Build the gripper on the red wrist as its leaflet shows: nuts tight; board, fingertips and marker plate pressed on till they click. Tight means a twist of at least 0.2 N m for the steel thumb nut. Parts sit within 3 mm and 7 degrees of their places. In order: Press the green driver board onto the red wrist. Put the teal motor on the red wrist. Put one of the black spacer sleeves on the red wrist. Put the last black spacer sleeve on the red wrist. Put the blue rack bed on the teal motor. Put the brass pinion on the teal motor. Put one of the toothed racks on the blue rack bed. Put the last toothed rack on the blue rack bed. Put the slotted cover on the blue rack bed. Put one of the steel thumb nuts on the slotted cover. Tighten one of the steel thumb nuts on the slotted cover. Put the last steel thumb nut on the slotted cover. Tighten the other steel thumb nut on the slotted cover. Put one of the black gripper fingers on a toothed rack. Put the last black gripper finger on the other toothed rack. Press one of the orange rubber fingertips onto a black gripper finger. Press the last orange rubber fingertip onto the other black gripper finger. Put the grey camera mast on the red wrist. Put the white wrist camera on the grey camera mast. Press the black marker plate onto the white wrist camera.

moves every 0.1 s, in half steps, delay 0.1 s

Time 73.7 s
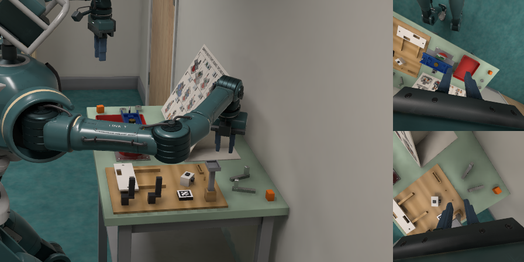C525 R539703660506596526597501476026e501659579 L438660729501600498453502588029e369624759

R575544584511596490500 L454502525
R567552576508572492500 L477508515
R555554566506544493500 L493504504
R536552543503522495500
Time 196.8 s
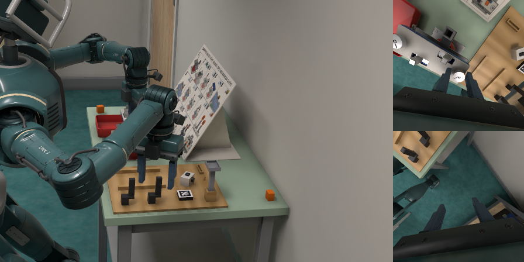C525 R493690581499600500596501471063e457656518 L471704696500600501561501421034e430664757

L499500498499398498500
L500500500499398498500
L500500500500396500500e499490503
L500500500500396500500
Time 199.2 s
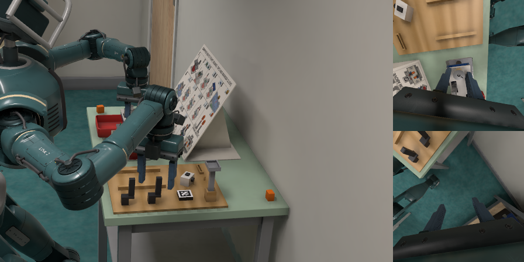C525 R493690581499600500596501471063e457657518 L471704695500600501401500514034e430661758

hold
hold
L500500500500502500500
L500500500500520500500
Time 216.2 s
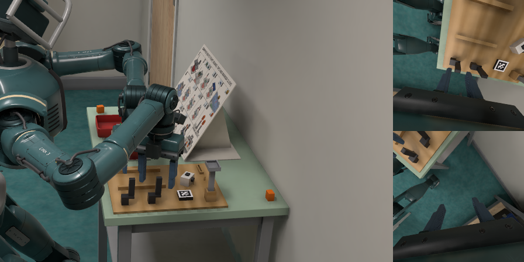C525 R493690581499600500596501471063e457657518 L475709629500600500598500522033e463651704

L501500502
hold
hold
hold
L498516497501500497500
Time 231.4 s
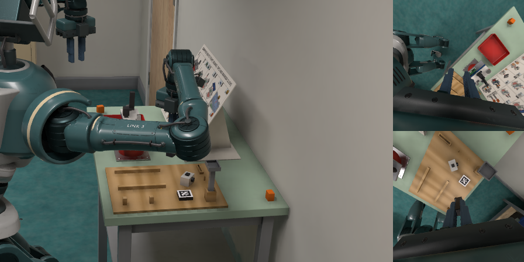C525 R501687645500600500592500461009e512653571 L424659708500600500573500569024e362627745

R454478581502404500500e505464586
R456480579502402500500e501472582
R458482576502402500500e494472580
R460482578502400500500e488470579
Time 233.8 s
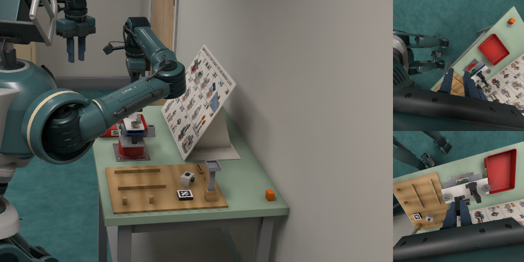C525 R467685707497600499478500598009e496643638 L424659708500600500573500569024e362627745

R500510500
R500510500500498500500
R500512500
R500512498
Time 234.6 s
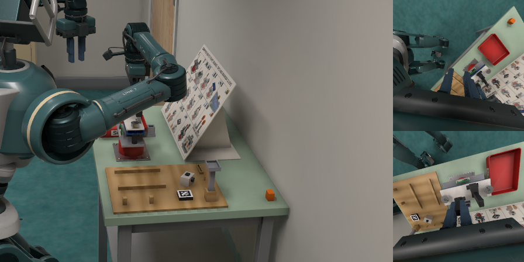C525 R467689707498600499477500597009e497645638 L424659708500600500573500569024e362627745

R500510500
R500510500
R500510500
R500510500
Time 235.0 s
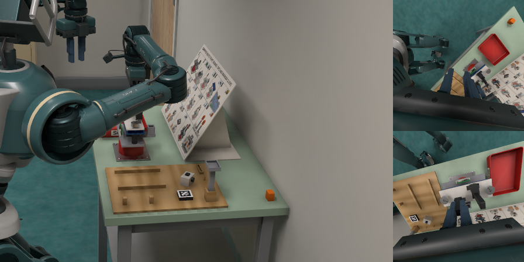C525 R467692707498600499477500597009e497647638 L424659708500600500573500569024e362627745

R500510500
R500506500
hold
R502500500
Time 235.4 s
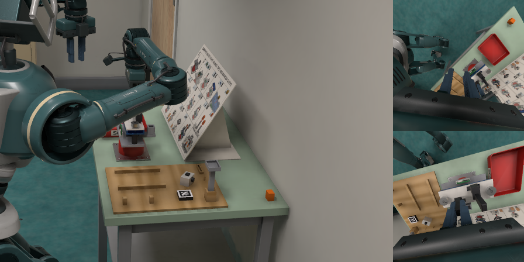C525 R467693707498600499477500597009e497647638 L424658708500600500573500569024e362627745

hold
hold
hold
R500500500500500498515 L500500500500500500516
R500500500500500498509
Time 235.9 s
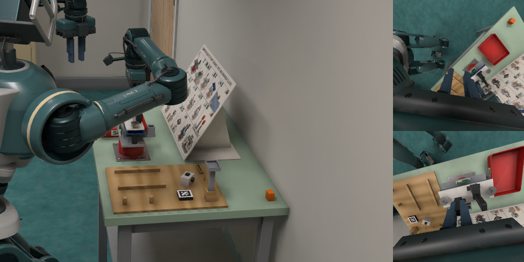C525 R467693707498600499477500597009e497648637 L424659708500600500573500569024e362627745

R500500500500500500500
hold
hold
hold
R500488500 L501506512
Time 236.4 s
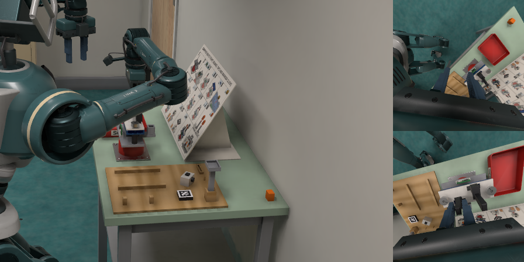C525 R467693707498600499477500597018e497647638 L424659708500600500573500569040e362627745

R500466500 L502516530500502500500
R509450483 L505532556500504500500
R525448453 L509550582500506500500
R544462419 L509562594500510500500
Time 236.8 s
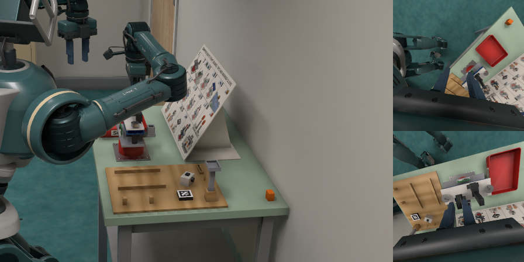C525 R468687705498600499477500597018e497644636 L425662715501600500574500567040e360631746

R556484399500500498500 L510570600500512500500
R560502388 L510574604500512500500e477542511
R562510386500500500500e545512379 L510574604502512500500
R562514386 L508574602502514500500
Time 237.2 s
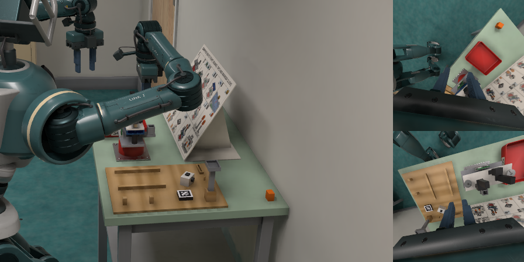C525 R479682685499600500477500597018e508644617 L427677737500600499579501561040e355642750

R562516384 L508576602500514500500
R560520386498500498500 L510578602502514498500
R560520386 L512576602502512498500
R560520388 L512578602502512498500
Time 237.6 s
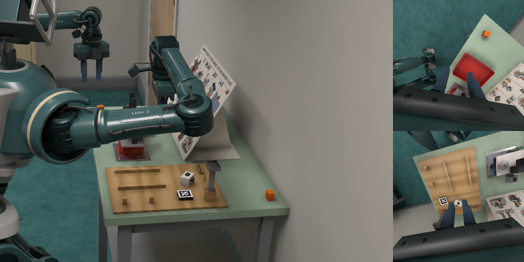C525 R493685660500600501477499597018e514649589 L429694759500600499585501553040e354650752

R560520392e479524379 L512580600502512498500
R551518405e472516395 L509580598502508500500
R536514430 L511576590502506500500
R522508459 L510570570e542522500
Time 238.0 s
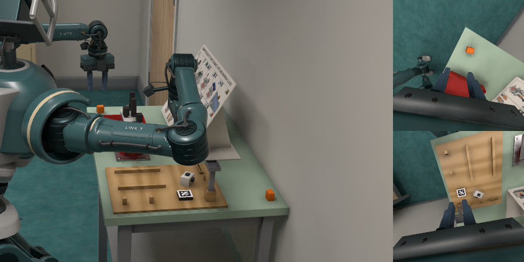C525 R505689637500600501477499597018e509654564 L430711781499600499589501546040e360657753

R509502483 L506556538
R502500496500500498500 L503536516
L504516506
R500500500500500500500
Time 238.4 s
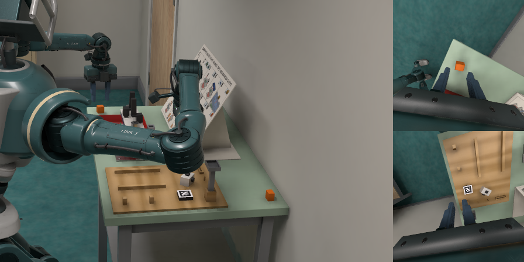C525 R508690632500600500477500597018e507655558 L431724791499600500590501544040e366661753

R500500500
hold
hold
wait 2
L498512502
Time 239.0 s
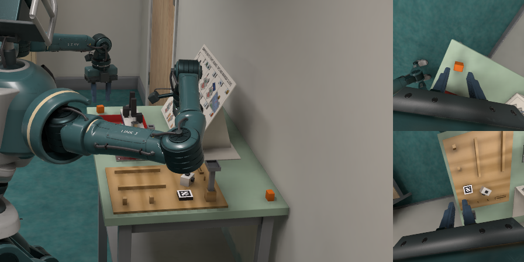C525 R508690632500600500477500597018e507655558 L432724791500600500590500544040e366661753

L496524504498498498500
L498534504
L498536502
L500530500
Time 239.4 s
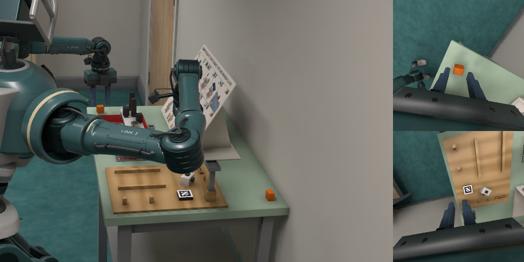C525 R508690632500600500477500597018e507655558 L431729792500600499589500545040e367663752

L500522498
L500512500
L500504500
hold
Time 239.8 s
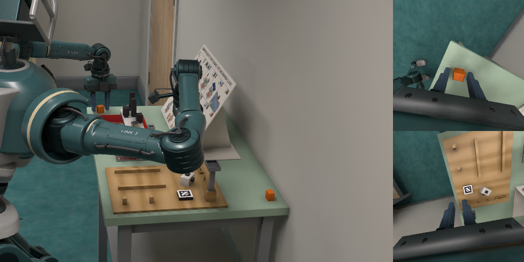C525 R508690632500600500477500597018e507655558 L431734792500600500589500545040e367666752

hold
L500500500500500500460
hold
hold
hold
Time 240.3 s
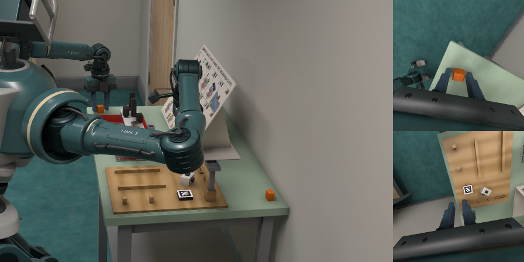C525 R508690632500600500477500597018e507655558 L431734792500600500589500545032e367666752

hold
hold
L502498500
L502484496
L505466490
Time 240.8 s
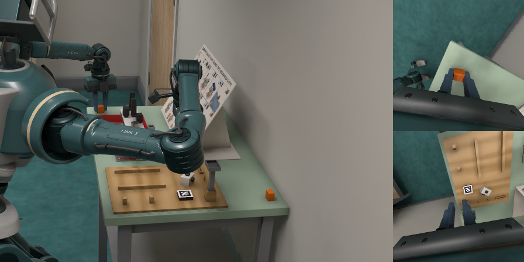C525 R508690632500600500477500597018e507655558 L431734792500600500589500545023e367666752

L514448469500504500500
L525436447500506500500
L532426430500508500500
L538422422500508502500
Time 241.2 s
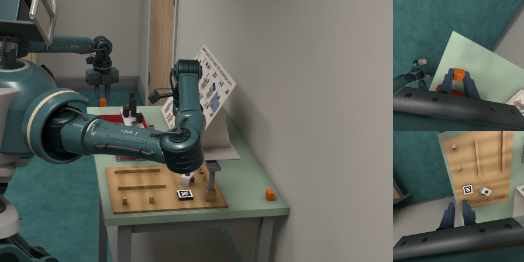C525 R508690632500600500477500597018e507655558 L434723785501600500590499543023e365661753

L541422416500510502500
L541424414498510500500
L539424416498510500500
L541424414500512500500
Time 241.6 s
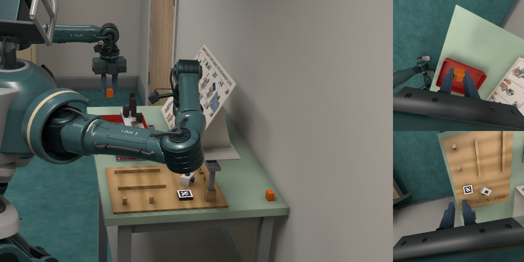C525 R508690632500600500477500597018e507655558 L443706767500600500593500537023e368654752

L543426413500512500500e539456486
L543428411500510502500
L543430411500510502500
L543434411498510500500
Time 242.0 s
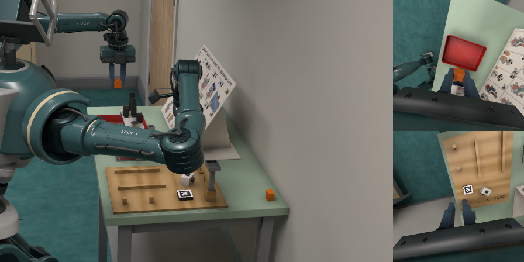C525 R508690632500600500477500597018e507655558 L452690747500600501596500529023e377645749

L545436407498508500500
L545444407500508500500
L539470418
L532498434
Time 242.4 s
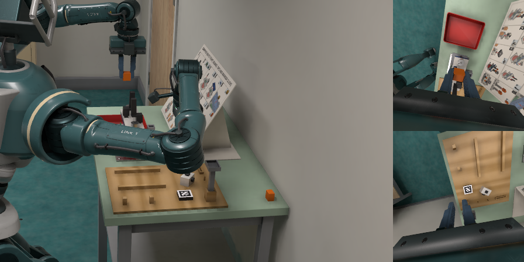C525 R508690632500600500477500597018e507655559 L462676727499600500597500522023e389638743

L518524465
L505534488
L500524500
hold
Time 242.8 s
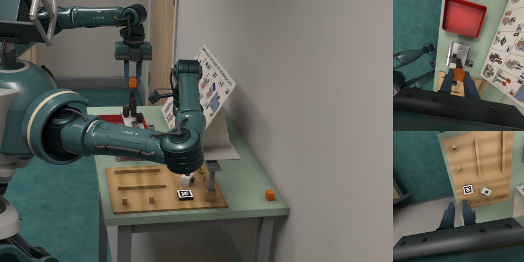C525 R508690632500600500477500597018e507655558 L466679718500600500598500522023e395638740

hold
hold
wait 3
L500502500498500500500
L502506502496500502500
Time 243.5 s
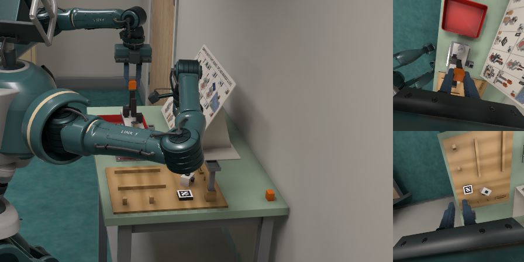C525 R508690632500600500477500597018e507655558 L466680718500600500598500522023e395639740

L504508504496500502500
L502510502498500502500
L502510500
L500510500
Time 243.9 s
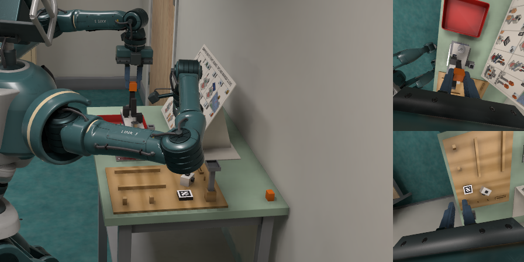C525 R508690632500600500477500597018e507655558 L467682718498600498598502522023e396640740

L500510500
L500510500
L500512500
L500512500
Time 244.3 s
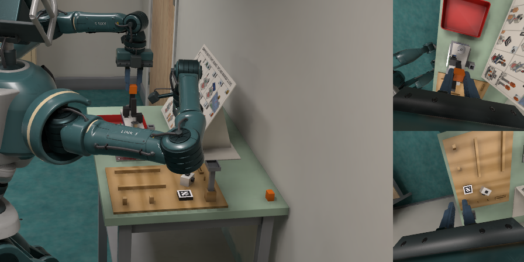C525 R508690632500600500477500597018e507655558 L467684718498600498598502522023e396641741

L498510500
L498512500
L498514500
L498514500
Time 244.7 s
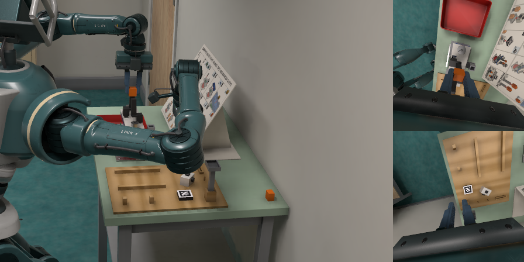C525 R508690632500600500477500597018e507655558 L467686718498600498598502522023e395642741

L498514500
L498516500
L498516500
L498514500
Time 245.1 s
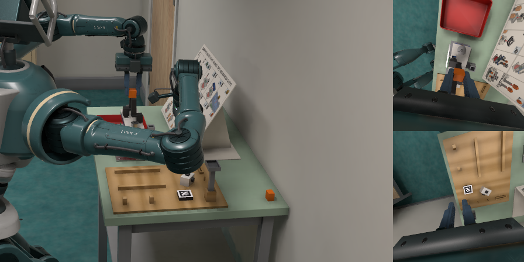C525 R508690632500600500477500597018e507655558 L467688718499600498598502522023e395643742

L498508500
L498504502
L498500500
hold
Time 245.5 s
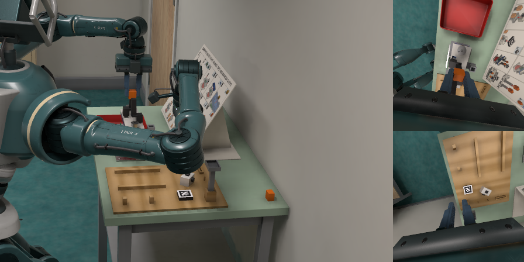C525 R508690632500600500477500597018e507655558 L466688718499600498598502522023e395643742

L498500498
hold
hold
R500500500500500500522 L498500500498500500515
